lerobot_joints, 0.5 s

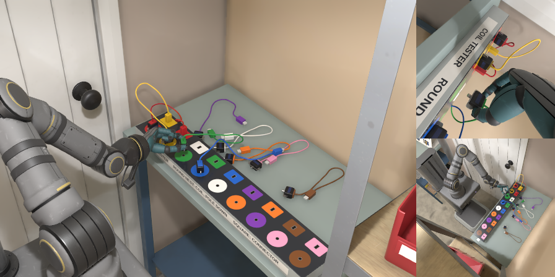R joints -100 50 -48 129 -126 44 113, 449 241 942, 84 -47 -27, 50 87 4, 12, tips 13 23 104, 13 56 105, 6 38 52. Torso joints 573. Base. Camera -149 -612 1838, 48 60 -65, 79 -62 1
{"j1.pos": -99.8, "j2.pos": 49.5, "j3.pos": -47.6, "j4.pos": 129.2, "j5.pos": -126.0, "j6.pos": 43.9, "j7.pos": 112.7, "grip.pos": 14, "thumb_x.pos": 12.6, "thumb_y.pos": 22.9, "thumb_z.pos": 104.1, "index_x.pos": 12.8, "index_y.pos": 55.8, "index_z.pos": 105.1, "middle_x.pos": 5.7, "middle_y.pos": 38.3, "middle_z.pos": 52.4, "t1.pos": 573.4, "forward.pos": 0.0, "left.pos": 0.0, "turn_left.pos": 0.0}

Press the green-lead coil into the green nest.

{"j1.pos": -99.3, "j2.pos": 50.4, "j3.pos": -47.0, "j4.pos": 128.6, "j5.pos": -125.7, "j6.pos": 42.7, "j7.pos": 112.0, "grip.pos": 0, "thumb_x.pos": 12.8, "thumb_y.pos": 32.8, "thumb_z.pos": 101.4, "index_x.pos": 14.3, "index_y.pos": 45.4, "index_z.pos": 102.3, "middle_x.pos": 5.7, "middle_y.pos": 38.3, "middle_z.pos": 52.3, "t1.pos": 573.5, "forward.pos": 0.0, "left.pos": 0.0, "turn_left.pos": 0.0}
